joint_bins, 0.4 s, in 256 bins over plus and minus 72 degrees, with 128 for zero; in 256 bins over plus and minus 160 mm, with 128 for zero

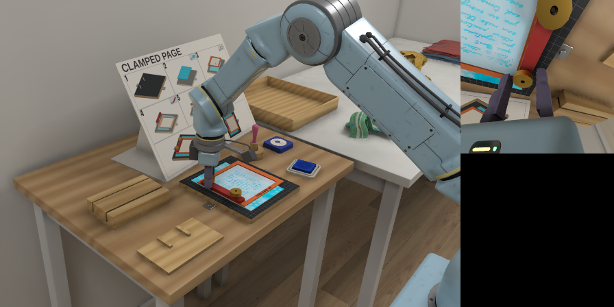R joints -10 50 -15 87 3 52 -60, 644 13 841, 0 0 -100, -57 82 0, 36. Torso joints 496. Camera 44 682 1383, 56 -69 -46, -76 -65 5

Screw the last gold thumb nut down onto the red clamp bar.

146 126 153 131 101 124 58 128 128
